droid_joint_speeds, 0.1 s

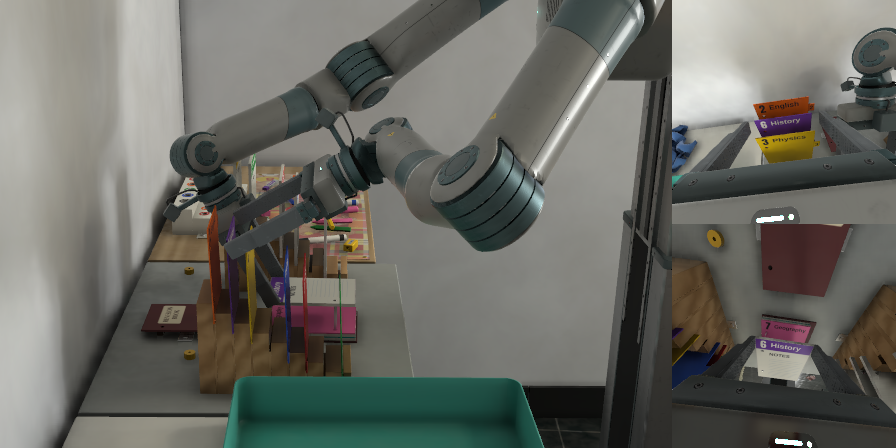R joints 51 -4 -60 40 60 -100 40, 563 6 80, -47 2 -88, -4 -100 0, 104. L joints 42 44 -83 126 -14 -80 87, 602 190 246, 87 -1 -50, -1 -100 0, 128. Torso joints 901. Base. Camera 477 1567 760, -1 -94 -34, -100 1 1

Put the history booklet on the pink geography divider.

[-0.03, 0.03, 0.00, 0.09, 0.00, -0.03, 0.05, 0.25, 0.00, -0.01, 0.00, -0.02, 0.00, 0.01, 0.00, 0.00, 0.000, 0.000, 0.000, 0.00]
